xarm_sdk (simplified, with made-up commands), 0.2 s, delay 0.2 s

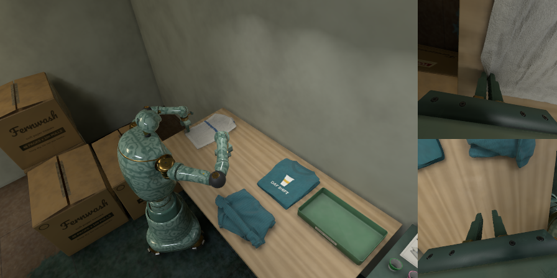R 443 -300 191, -1 0 -100, -100 0 1, 22. L 504 338 21, -1 -7 -100, -2 -100 7, 6. Base. Camera -151 -1267 1428, 34 66 -67, 81 -57 -14
right.set_servo_cartesian([442.8, -299.9, 190.7, 179.6, 0.2, -90.1])
right.set_gripper_position(169)
left.set_servo_cartesian([503.8, 338.1, 20.6, 176.2, 0.8, -1.4])
left.set_gripper_position(45)
base.move(0.0, 0.0, 0.0)

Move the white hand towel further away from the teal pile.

right.set_servo_cartesian([442.8, -300.0, 190.6, 179.5, 0.1, -90.1])
left.set_servo_cartesian([504.4, 369.2, 15.3, 175.3, 0.9, -4.7])
left.set_gripper_position(43)
